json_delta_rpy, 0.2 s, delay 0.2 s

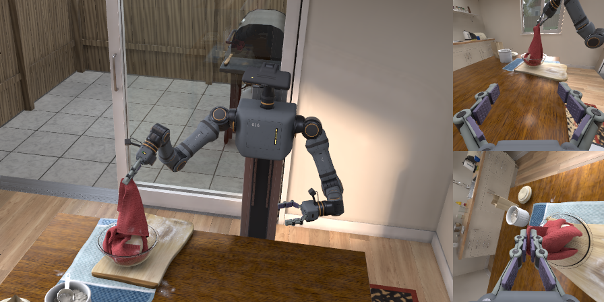R 649 -487 364, 67 -40 -62, -73 -20 -66, 4. L 544 118 224, 30 -95 -11, -95 -31 0, 106. Camera 2259 110 1376, -88 -12 -46, -15 99 4

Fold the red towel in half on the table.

{"right": {"position": {"x": -0.3, "y": -0.3, "z": 22.6}, "grip": 0.00}, "left": {"position": {"x": -0.3, "y": 0.3, "z": 22.1}}}
